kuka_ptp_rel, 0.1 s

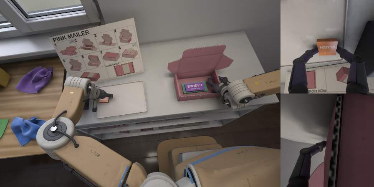R joints 81 0 -117 93 -75 -65 97, 488 -100 783, 80 -4 -60, -2 99 -10, 3, tips 0 -8 145, 0 12 144. L joints 94 63 -112 75 -55 4 8, 454 518 782, 26 -3 -97, 11 99 0, 47, tips 0 33 146, 0 -31 146. Torso joints 438. Base. Camera 107 282 1559, 40 4 -91, -9 -99 -8

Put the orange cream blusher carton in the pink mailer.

R: GRIP(0.0)
L: PTP_REL {A1 0.99, A2 0.30, A3 0.33, A4 0.86, A5 -1.23, A6 -0.24, A7 0.34}
L: GRIP(32.4)
L: SET_thumb({thumb_x 0.0, thumb_y -1.3, thumb_z -0.5})
L: SET_index({index_x 0.0, index_y 1.5, index_z 0.0})
